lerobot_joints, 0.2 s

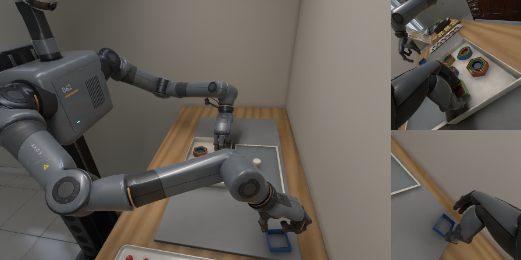R joints 51 34 -37 65 47 -58 13, 760 -216 87, 0 0 -100, 97 26 0, 61, tips 16 8 124, 27 85 125, 6 85 125, -13 40 66. L joints 31 42 -25 93 84 -83 -57, 554 173 48, -2 -1 -100, 0 100 -1, 40, tips 17 -18 123, 26 -74 125, 6 -74 125, -13 -42 56. Torso joints 666. Base. Camera 671 -593 606, -23 82 -53, 97 22 -9
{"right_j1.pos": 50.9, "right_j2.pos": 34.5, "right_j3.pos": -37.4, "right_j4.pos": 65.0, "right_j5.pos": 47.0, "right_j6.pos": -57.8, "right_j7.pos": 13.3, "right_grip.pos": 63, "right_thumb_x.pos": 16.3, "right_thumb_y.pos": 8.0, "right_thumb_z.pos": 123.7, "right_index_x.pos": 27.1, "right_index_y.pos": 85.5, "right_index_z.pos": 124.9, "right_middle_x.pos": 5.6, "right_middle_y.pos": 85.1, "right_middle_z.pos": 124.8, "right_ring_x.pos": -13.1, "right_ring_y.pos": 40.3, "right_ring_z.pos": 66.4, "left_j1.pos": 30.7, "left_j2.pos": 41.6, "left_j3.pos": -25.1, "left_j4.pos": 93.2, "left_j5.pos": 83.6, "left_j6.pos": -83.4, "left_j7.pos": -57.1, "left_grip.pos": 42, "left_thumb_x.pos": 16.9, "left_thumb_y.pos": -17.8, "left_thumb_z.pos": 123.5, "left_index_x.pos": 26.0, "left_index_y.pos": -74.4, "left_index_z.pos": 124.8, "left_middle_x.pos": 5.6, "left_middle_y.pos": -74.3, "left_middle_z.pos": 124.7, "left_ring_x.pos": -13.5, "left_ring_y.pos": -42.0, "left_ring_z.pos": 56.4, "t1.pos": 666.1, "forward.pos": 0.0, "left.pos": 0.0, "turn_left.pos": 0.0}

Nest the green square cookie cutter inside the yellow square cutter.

{"right_j1.pos": 51.0, "right_j2.pos": 34.4, "right_j3.pos": -37.4, "right_j4.pos": 64.8, "right_j5.pos": 47.0, "right_j6.pos": -57.7, "right_j7.pos": 13.3, "right_grip.pos": 63, "right_thumb_x.pos": 16.4, "right_thumb_y.pos": 7.4, "right_thumb_z.pos": 123.7, "right_index_x.pos": 26.8, "right_index_y.pos": 85.2, "right_index_z.pos": 124.9, "right_middle_x.pos": 5.6, "right_middle_y.pos": 85.7, "right_middle_z.pos": 124.8, "right_ring_x.pos": -13.3, "right_ring_y.pos": 39.9, "right_ring_z.pos": 66.1, "left_j1.pos": 30.4, "left_j2.pos": 41.4, "left_j3.pos": -25.3, "left_j4.pos": 92.9, "left_j5.pos": 83.3, "left_j6.pos": -83.0, "left_j7.pos": -57.6, "left_grip.pos": 26, "left_thumb_x.pos": 18.0, "left_thumb_y.pos": -29.6, "left_thumb_z.pos": 121.6, "left_index_x.pos": 25.1, "left_index_y.pos": -68.0, "left_index_z.pos": 123.8, "left_middle_x.pos": 5.6, "left_middle_y.pos": -67.9, "left_middle_z.pos": 123.5, "left_ring_x.pos": -13.4, "left_ring_y.pos": -42.1, "left_ring_z.pos": 56.3, "t1.pos": 666.2, "forward.pos": -0.1, "left.pos": 0.0, "turn_left.pos": 0.0}
